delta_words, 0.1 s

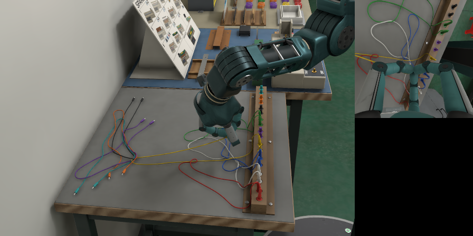R 92 602 848, 29 91 29, 94 -20 -29, 2, tips 0 -10 136, 7 4 135, -9 5 136. Base. Camera 677, -3 54 84, 100 6 0

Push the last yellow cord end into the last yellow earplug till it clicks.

R right 0 tipaway 0 close 2t500504498i495497496m508497495 B499500500
